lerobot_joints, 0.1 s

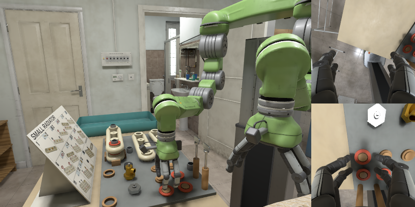R joints -21 -5 59 45 137 124 -92, 503 -39 68, 0 0 -100, -35 -94 0, 55, tips 18 -36 146, 18 35 146, -18 35 146, -18 -36 147. L joints 8 -27 94 50 69 -158 151, 460 253 210, 0 0 -100, 0 -100 0, 126, tips 18 74 147, 18 -74 147, -18 -74 147, -18 74 147. Torso joints 835. Base. Camera 849 405 458, -55 -81 -21, -82 57 -2
{"right_j1.pos": -20.5, "right_j2.pos": -5.2, "right_j3.pos": 59.5, "right_j4.pos": 45.4, "right_j5.pos": 137.0, "right_j6.pos": 123.7, "right_j7.pos": -92.2, "right_grip.pos": 44, "right_thumb_x.pos": 18.5, "right_thumb_y.pos": -35.7, "right_thumb_z.pos": 146.0, "right_index_x.pos": 18.4, "right_index_y.pos": 35.5, "right_index_z.pos": 146.5, "right_middle_x.pos": -18.4, "right_middle_y.pos": 35.5, "right_middle_z.pos": 146.4, "right_ring_x.pos": -18.4, "right_ring_y.pos": -35.5, "right_ring_z.pos": 146.6, "left_j1.pos": 8.2, "left_j2.pos": -26.8, "left_j3.pos": 93.8, "left_j4.pos": 49.6, "left_j5.pos": 69.0, "left_j6.pos": -158.3, "left_j7.pos": 150.7, "left_grip.pos": 100, "left_thumb_x.pos": 18.4, "left_thumb_y.pos": 74.0, "left_thumb_z.pos": 146.6, "left_index_x.pos": 18.4, "left_index_y.pos": -74.1, "left_index_z.pos": 146.5, "left_middle_x.pos": -18.4, "left_middle_y.pos": -74.1, "left_middle_z.pos": 146.5, "left_ring_x.pos": -18.4, "left_ring_y.pos": 74.1, "left_ring_z.pos": 146.5, "t1.pos": 834.9, "forward.pos": 0.0, "left.pos": 0.0, "turn_left.pos": 0.0}

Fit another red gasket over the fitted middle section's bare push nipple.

{"right_j1.pos": -20.4, "right_j2.pos": -4.6, "right_j3.pos": 58.2, "right_j4.pos": 44.1, "right_j5.pos": 138.8, "right_j6.pos": 120.6, "right_j7.pos": -90.5, "right_grip.pos": 44, "right_thumb_x.pos": 18.5, "right_thumb_y.pos": -35.4, "right_thumb_z.pos": 146.1, "right_index_x.pos": 18.4, "right_index_y.pos": 35.6, "right_index_z.pos": 146.5, "right_middle_x.pos": -18.4, "right_middle_y.pos": 35.8, "right_middle_z.pos": 146.5, "right_ring_x.pos": -18.4, "right_ring_y.pos": -35.3, "right_ring_z.pos": 146.7, "left_j1.pos": 8.2, "left_j2.pos": -26.7, "left_j3.pos": 93.4, "left_j4.pos": 49.8, "left_j5.pos": 68.9, "left_j6.pos": -158.2, "left_j7.pos": 150.6, "left_grip.pos": 100, "left_thumb_x.pos": 18.4, "left_thumb_y.pos": 74.0, "left_thumb_z.pos": 146.6, "left_index_x.pos": 18.4, "left_index_y.pos": -74.1, "left_index_z.pos": 146.5, "left_middle_x.pos": -18.4, "left_middle_y.pos": -74.1, "left_middle_z.pos": 146.5, "left_ring_x.pos": -18.4, "left_ring_y.pos": 74.1, "left_ring_z.pos": 146.5, "t1.pos": 835.9, "forward.pos": -0.1, "left.pos": -0.2, "turn_left.pos": 0.0}
